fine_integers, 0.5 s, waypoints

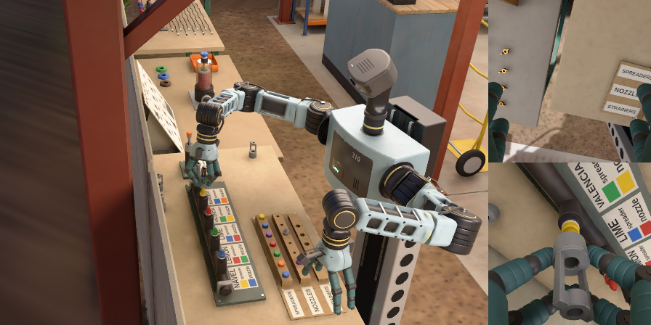R 510 -218 1036, 20 17 -97, -64 76 0, 21, tips 18 -18 129, 19 19 130, -19 4 125, -19 -4 125. L 462 401 1126, 0 0 -100, 0 -100 0, 112, tips 19 66 131, 19 -66 131, -19 -66 131, -19 66 131. Base. Camera 1113 1166 2076, -40 -74 -54, -89 45 5
51026,-21822,103617,-9934,27190,1293,2120,1773,-1795,12895,1857,1945,13025,-1857,446,12531,-1857,-445,12526,46225,40063,112614,-31413,-20,36,11170,1857,6610,13104,1857,-6607,13105,-1857,-6607,13105,-1857,6613,13102,0,0,0

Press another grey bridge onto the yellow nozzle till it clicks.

51143,-21908,103114,-8465,27921,1685,633,1822,1717,10593,1957,-3244,8028,-1857,-3107,8923,-1857,3106,8919,46206,40051,112629,-31409,-20,19,11170,1857,6610,13104,1857,-6607,13105,-1857,-6607,13105,-1857,6614,13101,-25,-2,0
